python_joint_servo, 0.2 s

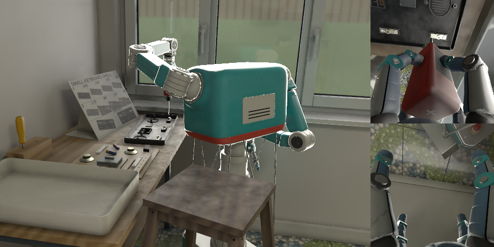R joints -31 6 -16 133 0 -98 0, 152 -253 553, -2 2 -100, 99 13 -2, 126, tips 0 -73 123, 72 0 123, 0 72 123, -72 0 123. L joints 105 26 -71 70 -80 95 75, 506 10 941, 1 -2 -100, 99 14 1, 35, tips 0 23 122, 25 0 122, 0 -25 122, -23 0 122. Torso joints 312. Base. Camera -1031 1072 1291, 76 -58 -29, -60 -80 3
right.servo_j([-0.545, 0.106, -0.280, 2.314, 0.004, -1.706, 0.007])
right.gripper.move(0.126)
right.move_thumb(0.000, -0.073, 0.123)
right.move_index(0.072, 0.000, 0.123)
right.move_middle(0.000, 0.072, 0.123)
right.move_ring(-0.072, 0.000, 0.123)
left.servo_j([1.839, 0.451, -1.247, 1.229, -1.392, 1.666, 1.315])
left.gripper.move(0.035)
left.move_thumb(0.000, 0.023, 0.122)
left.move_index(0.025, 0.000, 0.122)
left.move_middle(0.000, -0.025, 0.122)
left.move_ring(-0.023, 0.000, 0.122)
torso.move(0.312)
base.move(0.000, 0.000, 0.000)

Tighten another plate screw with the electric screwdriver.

right.servo_j([-0.545, 0.106, -0.280, 2.314, 0.004, -1.705, 0.007])
left.servo_j([1.846, 0.426, -1.250, 1.181, -1.400, 1.663, 1.293])
left.gripper.move(0.020)
left.move_thumb(0.000, -0.012, 0.095)
left.move_index(-0.021, 0.000, 0.083)
left.move_middle(-0.002, 0.022, 0.082)
left.move_ring(0.021, 0.000, 0.083)
